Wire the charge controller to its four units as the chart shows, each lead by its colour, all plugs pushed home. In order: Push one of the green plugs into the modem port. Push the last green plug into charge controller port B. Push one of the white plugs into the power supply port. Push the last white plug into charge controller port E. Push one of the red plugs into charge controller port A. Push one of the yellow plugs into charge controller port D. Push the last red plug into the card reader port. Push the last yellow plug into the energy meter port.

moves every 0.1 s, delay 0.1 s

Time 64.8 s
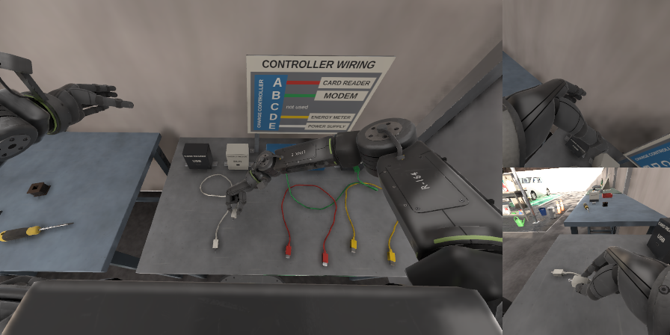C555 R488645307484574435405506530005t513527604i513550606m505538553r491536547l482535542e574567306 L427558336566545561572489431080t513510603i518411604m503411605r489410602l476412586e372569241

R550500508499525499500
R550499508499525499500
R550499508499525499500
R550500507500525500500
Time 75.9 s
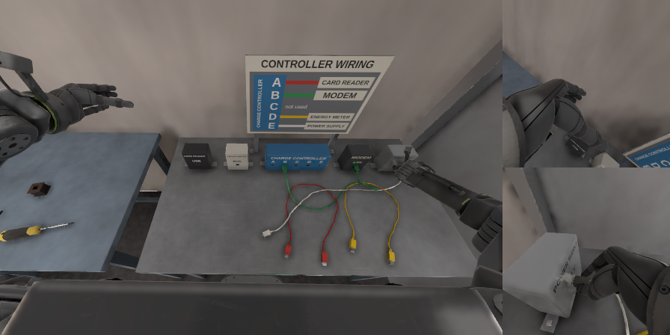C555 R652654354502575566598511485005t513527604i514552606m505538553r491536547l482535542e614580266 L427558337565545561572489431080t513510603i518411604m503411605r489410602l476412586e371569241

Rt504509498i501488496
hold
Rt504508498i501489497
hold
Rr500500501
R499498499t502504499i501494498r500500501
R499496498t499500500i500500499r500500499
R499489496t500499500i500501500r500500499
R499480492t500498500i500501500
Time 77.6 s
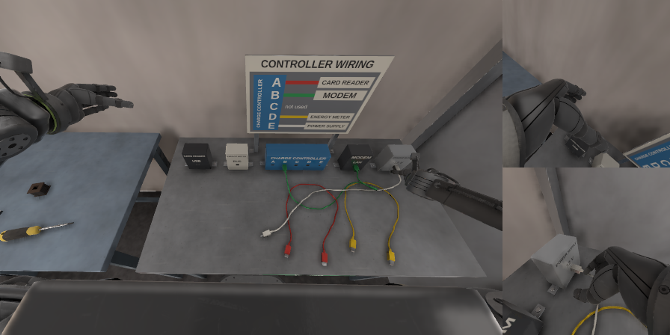C555 R635642341484574565599510513019t512518604i513562605m505537559r492533552l482533548e625566247 L427558336565545561572489431080t513510603i518411604m503411605r489410602l476412586e371569241

R450503478501475499500i500499500m500500502l501500501
R450503478502475499500r500500502l501500501
R450504479502475500500
R450504479501475500500r500500501
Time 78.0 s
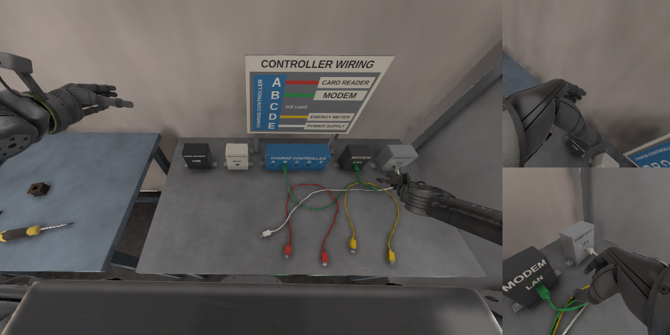C555 R619643335468574560592508539019t512518605i513561605m505537562r492534555l482533550e626563243 L427558336565545561572489431080t513510603i518411604m503411605r489410602l476412586e371569241

R450504479501475500500
R450504479501475500500
R450504479501475500500
R450504480501475499500
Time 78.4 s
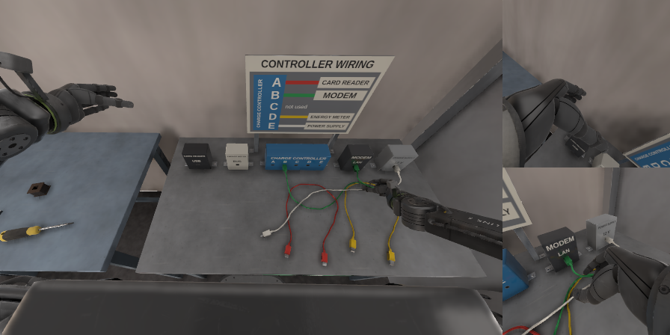C555 R602645328453573550578507563019t512518605i513561605m505537562r492534555l482533550e626562241 L427558337565545561572489431080t513510603i518411604m503411605r489410602l476412586e371569241

R450503480501475499500
R450503480501475500500
R450503480501475500500
R450503480501476500500
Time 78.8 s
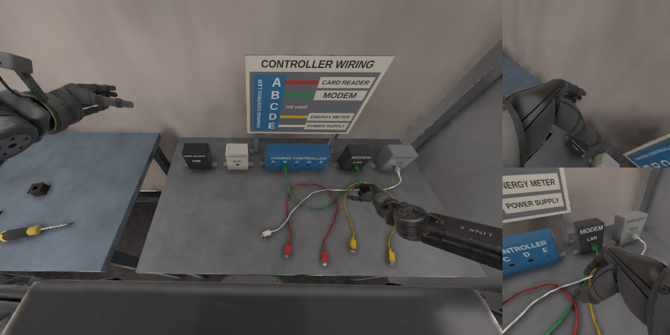C555 R585646321442573536557505582019t512518605i513561605m505537562r492534555l482533550e626563241 L427558337565545561572489431080t513510603i518411604m503411605r489410602l476412586e371569241

R450503480501476499500e498507506
R450503480501476499500e497509508
R450503481502475499500e497510509
R450503481502475500500
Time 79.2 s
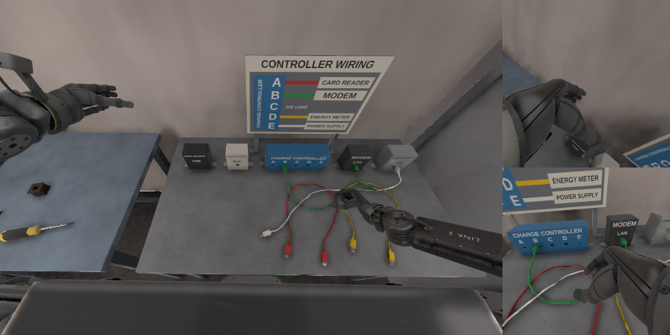C555 R569648315436574520534504594019t512518605i513561605m505537562r492534555l482533550e626566243 L427558337565545561572489431080t513510603i518411604m503411605r489410602l476412586e371569242

R450503481501475500500
R449503480501476500500
R449503480501476499500
R449503480501476499500
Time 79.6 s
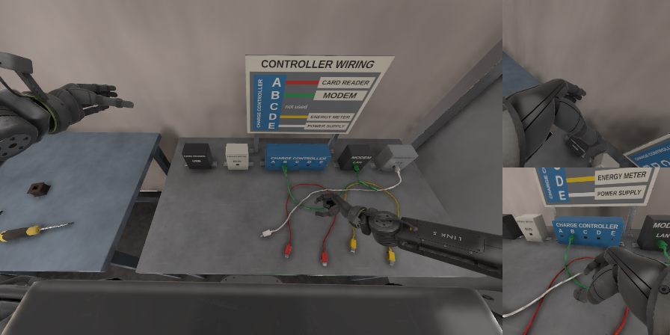C555 R553649308433574503507502600019t512518605i513561605m505537562r492534555l482533550e624570247 L427558337565545561572489431080t513510603i518411604m503411605r489410602l476412586e371569242

R449505481501475499500
R450507481501475499500
R453509481501477499500
R458510482501479499500
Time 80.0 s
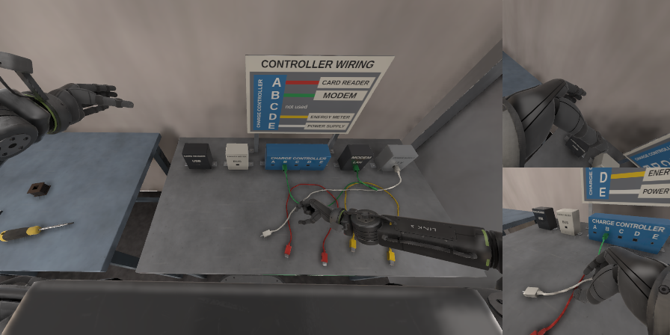C555 R536651302435575486480501598019t512518605i513561605m505537562r492534555l482533550e620575257 L427558337565545561572489431080t513510603i518411604m503411605r489410602l476412586e371569241

R466510485501483500500
R474509488501489500500
R482507491
R490504494500498500500
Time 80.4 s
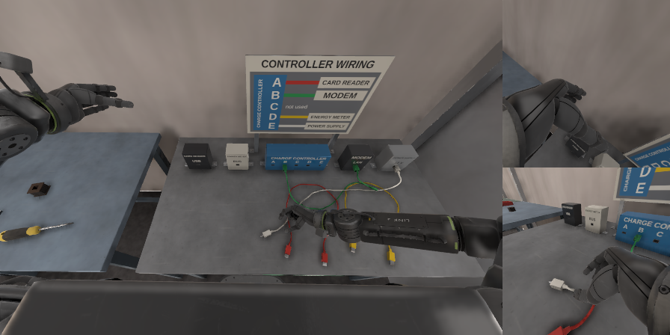C555 R525654297439575475463500593019t512518605i513561605m505537562r492534555l482533550e616578264 L427558336565545561572489431080t513510603i518411604m503411605r489410602l476412586e371569241

hold
hold
hold
hold
hold
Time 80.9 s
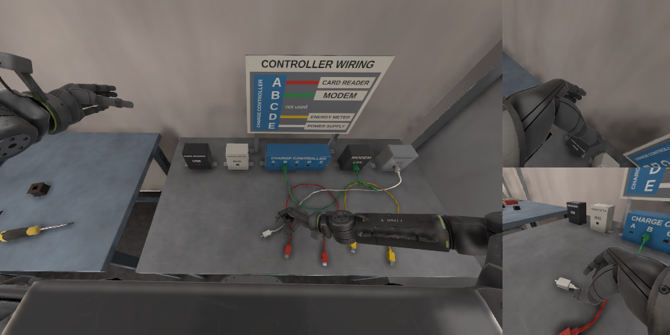C555 R523655296439575475462500592019t512518605i513561605m505537562r492534555l482533550e615579265 L427558336565545561572489431080t513510603i518411604m503411605r489410602l476412586e371569241

hold
R495502497499502500500t500502500i500499500e496501506
R490504495498505499500t500506499i500495499m500500499r500500499l500500499e493505508
R483508491497508499500t500502500i500498500m500500501r500500501l500500501e489511510
R479511490497510498500t500503500i500498500m500500501r500501500l500501500e487517509
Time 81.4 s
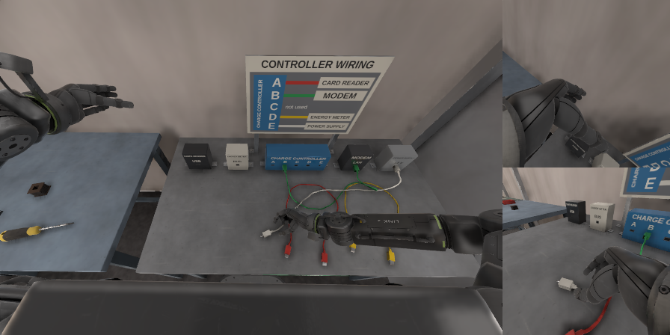C555 R521657295439575476466502594014t513521604i513558605m505537562r492534555l482533550e614580267 L427558336565545561572489431080t513510603i518411604m503411605r489410602l476412586e371569241

R479514490497509498500t501506499i501495499m500500499r500500498l500501499
R483515491498507499500t500501500i500499500m499500500r500500499l501500500
R489513494t500498500r500499500l500499500
R494509496m500500501
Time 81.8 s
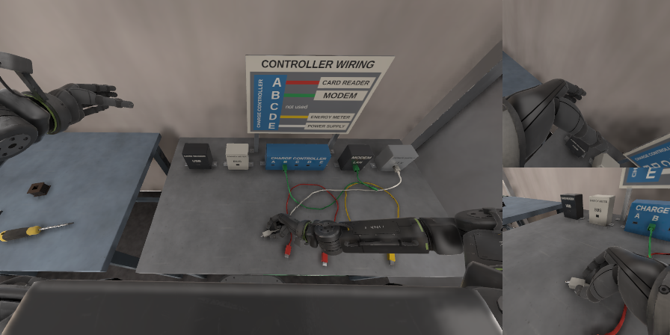C555 R515661293438575479474505596011t513523604i513557605m505537562r492534555l482533550e610586268 L427558336565545561572489431080t513510603i518411604m503411605r489410602l476412586e371569241

R497505498500501500500r500500501
hold
hold
hold
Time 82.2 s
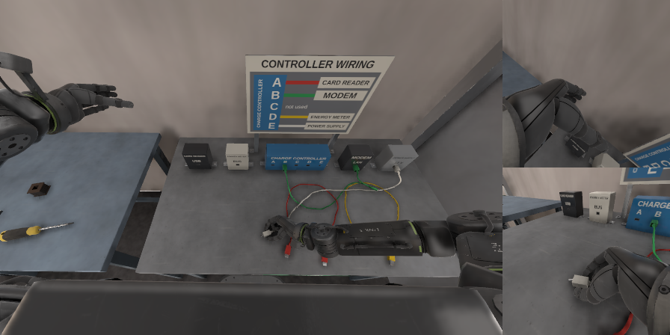C555 R514662293438575479475506597014t513520604i513558605m505537562r492534555l482532550e609588268 L427558336565545561572489431080t513510603i518411604m503411605r489410602l476412586e371569241

hold
Rt500505500i500497500
hold
Ri500496500
Rt500504500i500496500
Rt500503500i500496500
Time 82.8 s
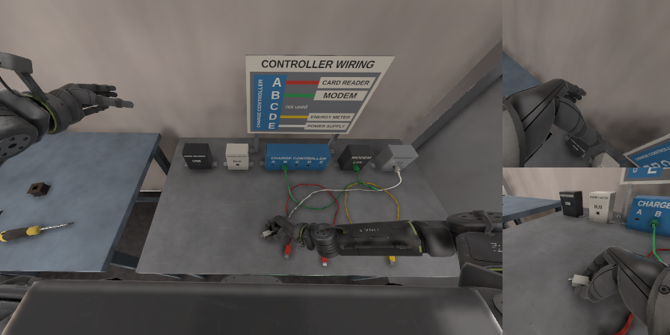C555 R514662292438575479475506597008t513525604i513554605m505537562r492534555l482532550e609588268 L427558336566545561572489431080t513510603i518411604m503411605r489410602l476412586e371569241

Rt500503500i500496500
Rt500503499i500496499
Rt501510497i502490497m500500498r500500498l500501499
Rt502517494i503484494m500500497l501500498
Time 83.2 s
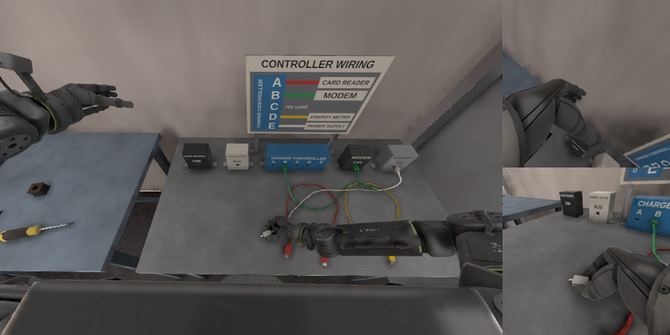C555 R514662292438575479475506597006t513526604i513553605m505537562r492534555l482532550e609588268 L427558336566545561572489431080t513510603i518411604m503411605r489410602l476412586e371569241

Rt502517494i503483494r500500497
Ri502484494m500500497l501501498
Rm500500497r500500498l501500498
Rr500500498
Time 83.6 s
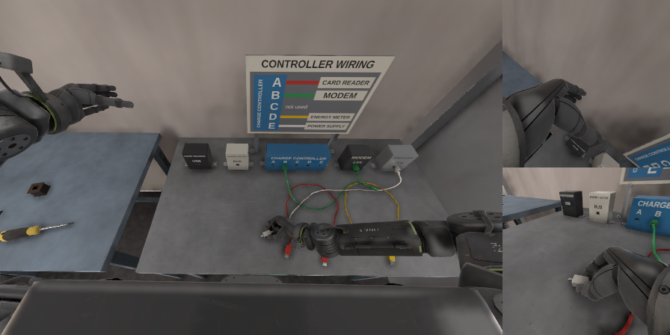C555 R514662292438575479475506597004t513527604i513552605m505537559r492534553l483533547e609588268 L427558336566545561572489431080t513510603i518411604m503411605r489410602l476412586e371569241

Rm500500497r500500498l500500498
hold
Rm500500498r500500498l500500498
R501499499t502519493i503481493m500500498r500500498l500500498
R501495499t502523491i504477490m500500498l500501498
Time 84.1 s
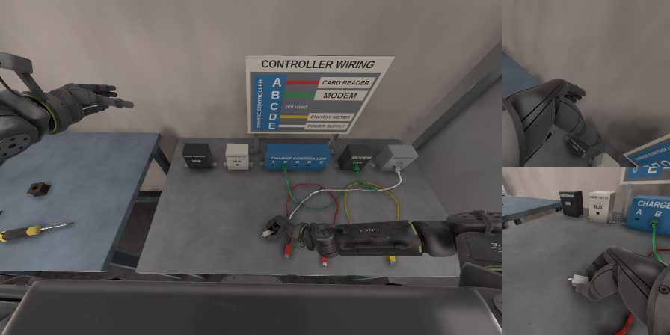C555 R514662292438575479475506597004t513527604i513552605m506537555r492533550l482533545e609588268 L427558336566545561572489431080t513510603i518411604m503411605r489410602l476412586e371569241

R501490499t503524490m500501498r500501498
R503484501500502500500i505476489
R506478504500506500500t503525490l500501499
R512475508500512500500
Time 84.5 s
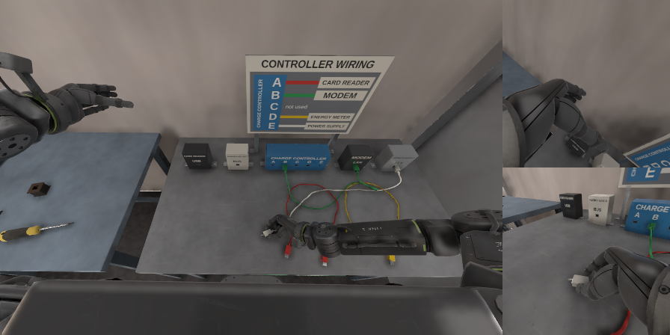C555 R515658293437576481477506597004t513528604i513551605m506538553r492534548l482534543e610585268 L427558336566545561572489431080t513510603i518411604m503411605r489410602l476412586e371569241

R517475512500518499500r499501499
R521477515500522499500e512489488
R524480517500524500500e510491488
R526483519501525500500e508493489
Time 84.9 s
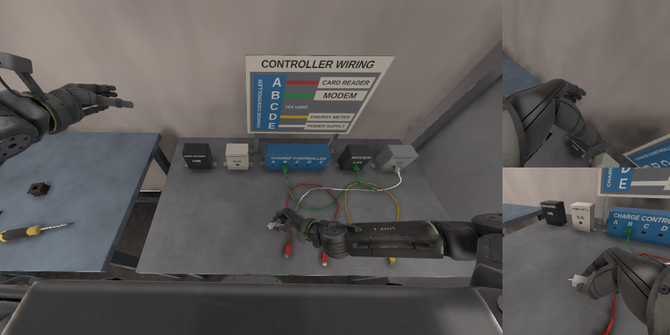C555 R521651298435576495499506600004t513528604i513551605m506538553r491535547l482535543e614582264 L427558336566545561572489431080t513510603i518411604m503411605r489410602l476412586e371569241

R527487520501525500500
R528490520501525499500
R528493521500525499500
R528496521500525499500
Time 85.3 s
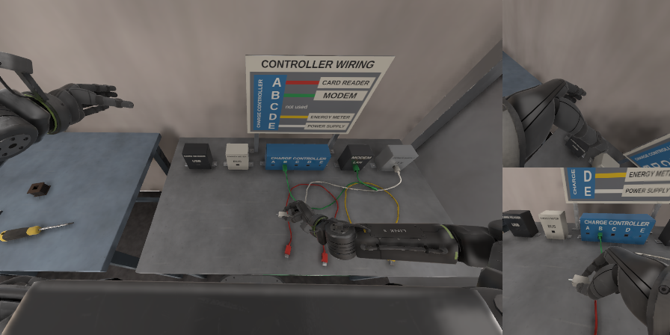C555 R530647306437576513526506596004t513528604i513551605m506538553r491535547l482535543e617580261 L427558336566545561572489431080t513510603i518411604m503411605r489410602l476412586e371569241

R528498521500525500500
R528499521501525500500
R528499522501525499500
R528500522501525499500e496504506
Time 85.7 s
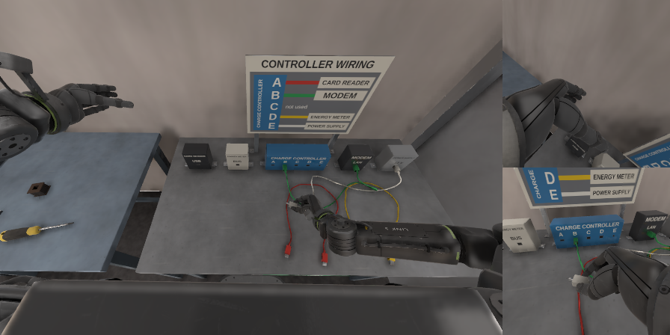C555 R539646313443577530552505585004t513528604i513551605m506538553r491535547l482535543e616581260 L427558336565545561572489431080t513510603i518411604m503411605r489410602l476412586e371569241

R528501522500525499500e495505506
R527501522500525499500e494509504
R527501522500526500500e493514499
R527501522500526500500e492517497
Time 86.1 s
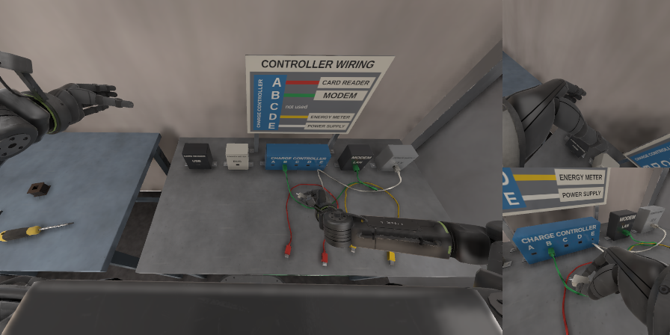C555 R548647321454577544573505568004t513528604i513551605m506538553r491535547l482535543e615583261 L427558336565545561572489431080t513510603i518411604m503411605r489410602l476412586e371569241

R527501521501525500500e491517497
R525501520500523499500e491517497
R521500519501520500500e489522493
R516499518501518500500e481541475
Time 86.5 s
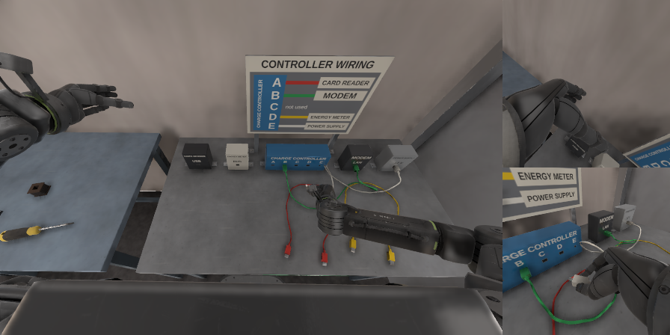C555 R557647329467577555588505546004t513528604i513551605m506538553r491535547l482535543e612589260 L427558336566545561572489431080t513510603i518411604m503411605r489410602l476412586e371569241

R515499517501517500500e466561454
R519501515500517500500e452570445
R524503513500518499500e441566449
R527505516500521499500e428560461
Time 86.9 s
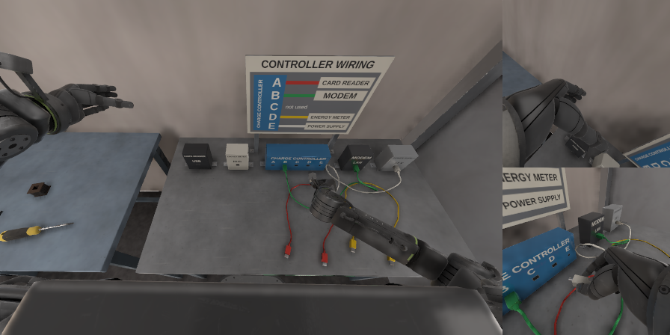C555 R561647335476576560595506530004t513528604i513551605m506538553r491535547l482535543e600608246 L427558336566545561572489431080t513510603i518411604m503411605r489410602l476412586e371569241

R527506519500523499500e419551479
R524509523500525499500e417540498
R520512525500525499500e422528514
R513512525500522499500e435517523
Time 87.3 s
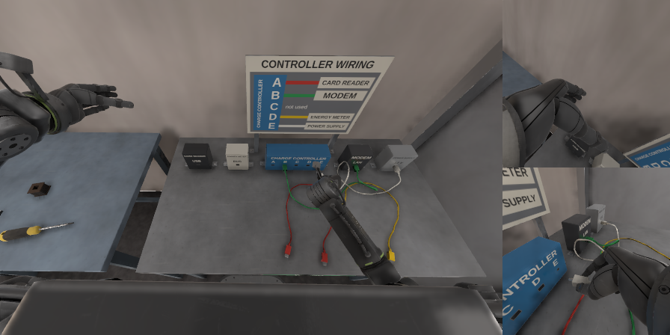C555 R570650342493577564600506504004t513528604i513551605m506538553r491535547l482535543e575623243 L427558337565545561572489431080t513510603i518411604m503411605r489410602l476412586e371569241

R506511523500518499500e450508527
R502510519500512499500e468502524
R500508516
hold
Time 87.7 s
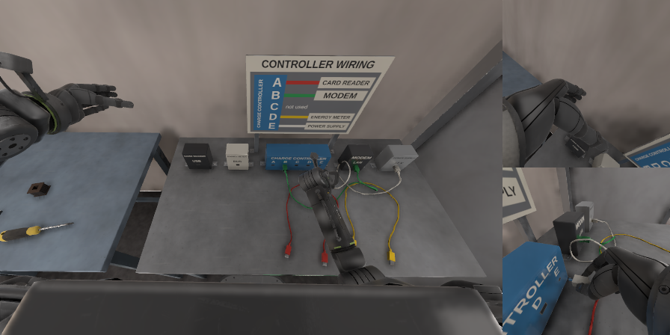C555 R572654349504577563599505488004t513528604i513551605m506538553r491535547l482535543e563625250 L427558336565545561572489431080t513510603i518411604m503411605r489410602l476412586e371569241

hold
hold
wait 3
R501500500
hold
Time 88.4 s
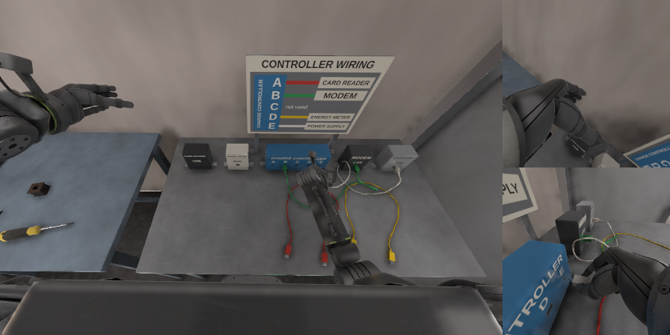C555 R572654351505577564599504488004t513528604i513551605m506538553r491535547l482535543e562624251 L427558336566545561572489431080t513510603i518411604m503411605r489410602l476412586e371569241

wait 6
R502500503500499501500
R502500505499498501500
R502500506
R501499505
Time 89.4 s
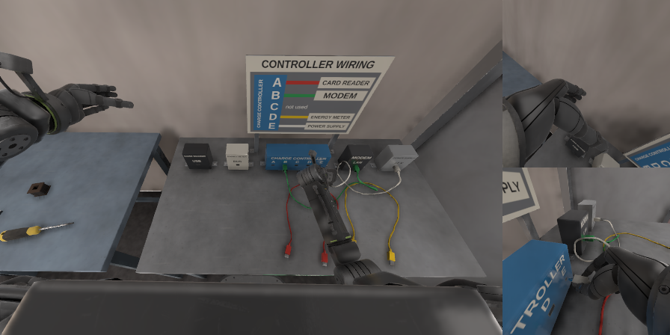C555 R572654352503578563599505489004t513528604i513551605m506538553r491535547l482535543e562624253 L427558336566545561572489431080t513510603i518411604m503411605r489410602l476412586e371569241

R501499503500499500500
R501499502
R500500501
R500500502
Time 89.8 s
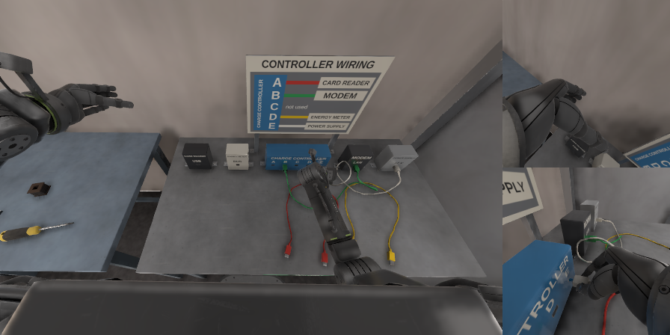C555 R572654353503578563599505490004t512528604i513551605m506538553r491535547l482535543e562624254 L427558336566545561572489431080t513510603i518411604m503411605r489410602l476412586e371569241

R499500502500501501500
R499500502
R499500503500502502500
R499500504500503503500
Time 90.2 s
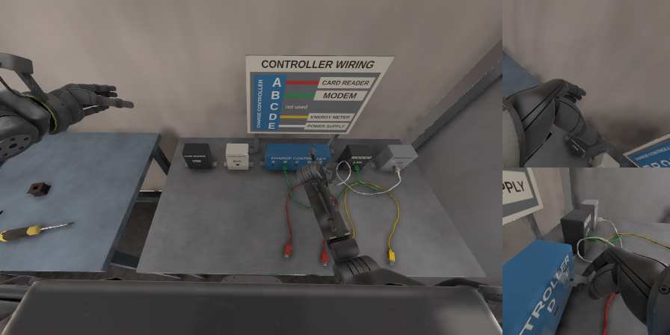C555 R572654354503578563599506489004t512528604i513551605m506538553r491535547l482535543e561624255 L427558337566545561572489431080t513510603i518411604m503411605r489410602l476412586e371569242

R500500505
R500500504500502502500
hold
R500500503
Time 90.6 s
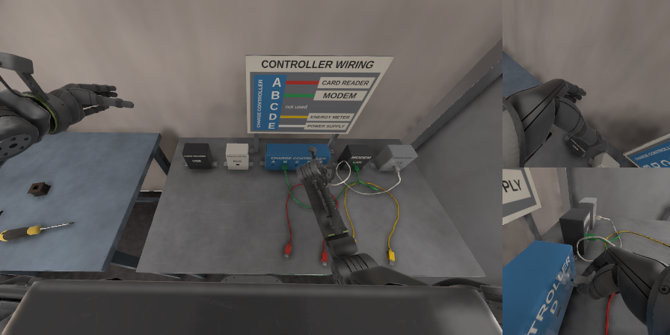C555 R572654354503578562599508486004t511528604i513552605m506538553r491535547l482535543e560623256 L427558337566545561572489431080t513510603i518411604m503411605r489410602l476412586e371569242

hold
Rt507524490r500501500
hold
hold
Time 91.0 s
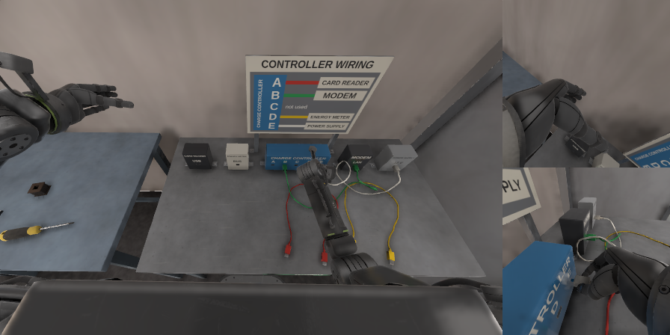C555 R572654355503578562599508486004t511528604i513552605m506538553r491536547l482535543e560623256 L427558337566545561572489431080t513510603i518411604m503411605r489410602l476412586e371569242

R500500504t507531484i506470483
Rt506533483i507467482
R500500506i507467481
R499500506
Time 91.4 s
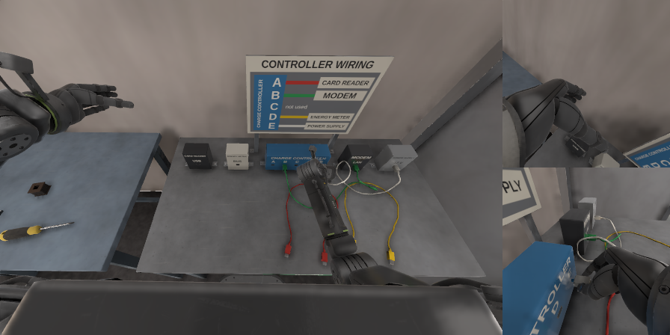C555 R572654355503578562599508486003t510529604i513552605m506538553r491536547l482535543e560623257 L427558337566545561572489431080t513510603i518411604m503411605r489410602l476412586e371569242

R499501507
R498502507
R498502507
R498502507
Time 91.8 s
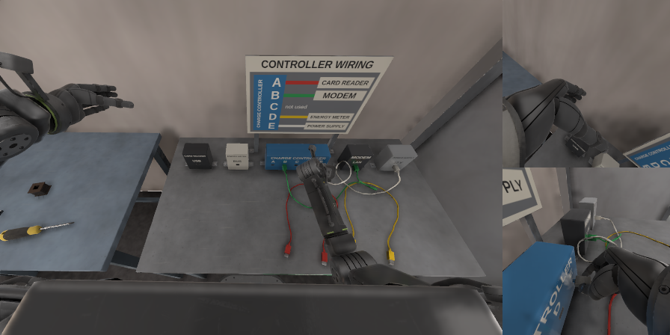C555 R572654356503578562599508485003t508530603i513552605m506538553r491536547l482535543e560623258 L427558337565545561572489431080t513510603i518411604m503411605r489410602l476412586e371569242

R498501507
R498500507
hold
hold
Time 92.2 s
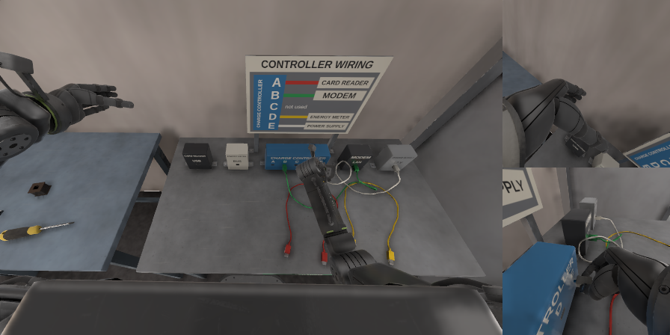C555 R572654356503578562599508485002t506531603i513552605m506538553r491536547l482535543e560623259 L427558337565545561572489431080t513510603i518411604m503411605r489410602l476412586e371569242

hold
hold
R497502505508499501500t512532482i508464479
R497502505515499501500t512533482
R497503504520499500500
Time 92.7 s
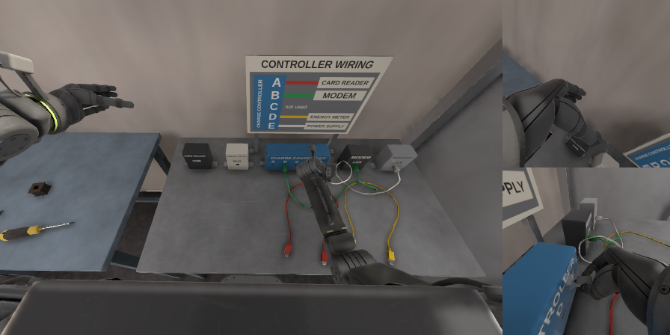C555 R572654356503576565599509486001t506532603i513553606m506538553r491536547l482535543e560624257 L427558337565545561572489431080t513510603i518411604m503411605r489410602l476412586e371569242

R497502504522500500500t512531483i508463478
R497502505523500500500
R497502505523499500500e504503486
R497502505523499500500e504502489
